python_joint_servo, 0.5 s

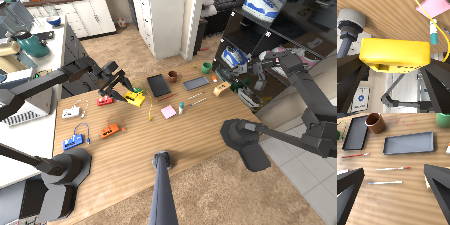R joints -21 -37 131 43 66 133, 330 -440 245, 57 44 -69, 35 -89 -28, 66. L joints 36 9 93 -128 -83 83, 288 103 225, -47 -63 -62, 82 -57 -3, 54. Camera -93 -13 653, 51 -10 -86, -20 -98 0
right.servo_j([-0.373, -0.653, 2.282, 0.752, 1.146, 2.321])
right.gripper.move(0.066)
left.servo_j([0.635, 0.165, 1.615, -2.228, -1.440, 1.442])
left.gripper.move(0.054)

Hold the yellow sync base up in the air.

right.servo_j([0.073, -0.419, 2.019, 0.811, 1.304, 2.135])
right.gripper.move(0.043)
left.servo_j([0.748, 0.207, 1.338, -2.225, -1.597, 1.573])
left.gripper.move(0.044)
